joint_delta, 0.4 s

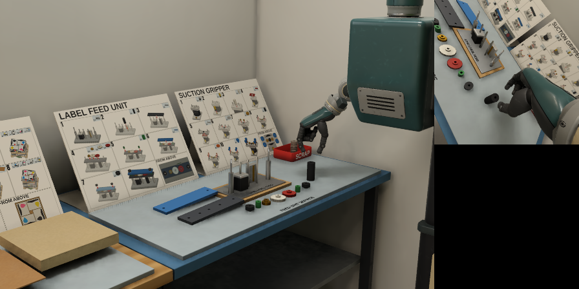R joints 30 79 -53 111 71 -35 2, 468 -296 112, 2 0 -100, 86 50 1, 21, tips 15 22 124, 15 72 125, 6 43 74, -10 40 66, -21 39 59. Torso joints 769. Base. Camera -529 1175 597, 67 -70 -26, -72 -69 0

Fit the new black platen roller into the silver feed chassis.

R489495492501498514481499t500499500i499500500m500501500r500500500l500500500 B500500500
